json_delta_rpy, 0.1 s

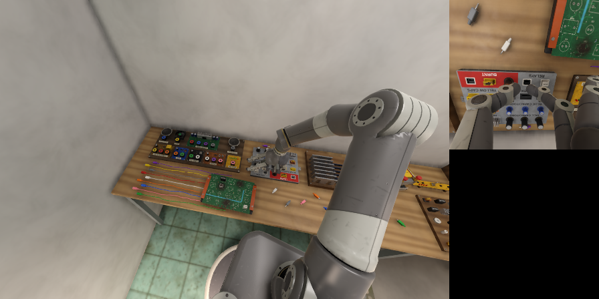R 550 176 94, -1 5 -100, -26 96 5, 10, tips 0 -19 174, 30 120 161, 0 14 175, -30 123 158. Base. Head 26 53. Camera 6 188 930, 53 26 -80, 44 -90 0

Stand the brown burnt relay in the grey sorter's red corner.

{"arm": {"position": {"x": -18.4, "y": 21.5, "z": 0.5}, "rotation": {"roll": 0.0, "pitch": -0.1, "yaw": -0.2}, "grip": 0.15}}
